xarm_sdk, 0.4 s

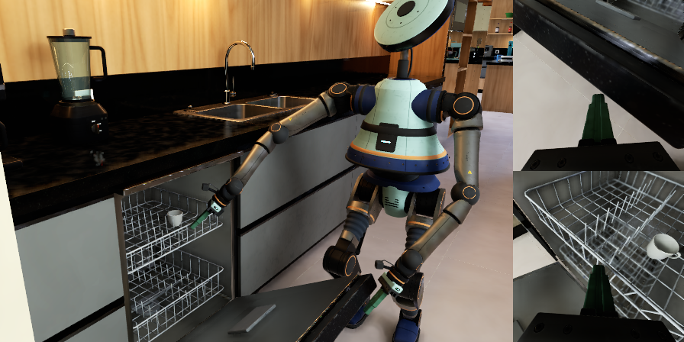R 555 -592 584, 44 -55 -71, -78 -63 0, 0. L 426 89 409, 41 -44 -80, -72 -69 1, 0. Camera 1644 483 1288, -78 -55 -30, -58 81 1
right.set_servo_cartesian([555.2, -592.0, 584.3, 179.9, -44.9, -50.8])
right.set_gripper_position(0)
left.set_servo_cartesian([425.5, 89.0, 409.1, 179.4, -36.7, -46.0])
left.set_gripper_position(0)

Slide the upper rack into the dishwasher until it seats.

right.set_servo_cartesian([555.0, -591.2, 588.2, 179.5, -45.4, -50.7])
right.set_gripper_position(15)
left.set_servo_cartesian([423.4, 79.9, 414.9, 179.4, -36.7, -46.6])
left.set_gripper_position(4)
